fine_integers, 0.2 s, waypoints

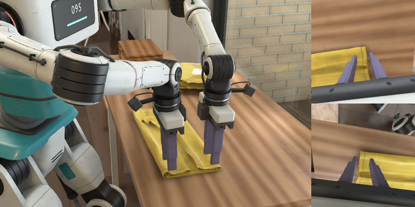R 413 -34 51, 3 7 -100, -56 83 4, 38. L 512 32 50, -3 3 -100, 56 -83 -4, 39. Base. Camera 677 -879 638, -31 85 -43, 94 34 0
41250,-3385,5098,-9020,29604,897,3845,51221,3202,5011,-29649,-9107,250,3857,0,0,0

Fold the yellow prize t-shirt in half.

41209,-3397,3768,-9013,29601,897,3845,51285,3338,3764,-29659,-9110,218,3857,-1,5,3
